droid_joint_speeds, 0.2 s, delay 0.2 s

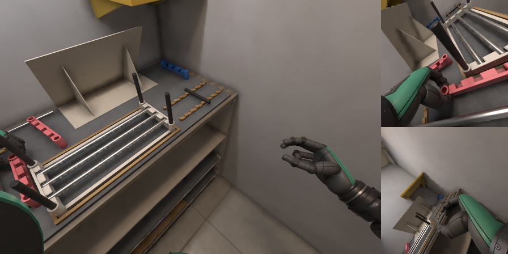R joints 6 77 -41 118 -139 -27 -74, 411 -149 144, 8 100 0, 100 -8 0, 27, tips 15 26 124, 24 68 126, 6 68 126, -10 40 66, -21 40 59. L joints -29 46 59 84 85 -82 -60, 260 641 52, 0 -1 -100, -95 32 0, 19, tips 15 -30 125, 24 -64 126, 6 -63 126, -10 -41 57, -22 -41 51. Torso joints 306. Base. Head 14 43. Camera 108 21 502, 66 18 -73, 25 -97 -2

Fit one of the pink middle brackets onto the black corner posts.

[0.00, 0.00, 0.00, 0.00, 0.00, 0.00, 0.00, 0.71, 0.000, 0.000, 0.000, 0.000, 0.000, 0.000, 0.000, 0.000, 0.000, 0.000, 0.000, 0.000, 0.000, 0.000, 0.000, 0.14, 0.17, -0.13, -0.29, 0.04, 0.02, -0.10, 0.97, 0.000, 0.000, 0.000, 0.000, 0.000, 0.000, 0.000, 0.000, 0.000, 0.001, -0.004, -0.005, 0.000, 0.000, 0.000, 0.000, 0.000, 0.000, 0.00, 0.00, 0.00]
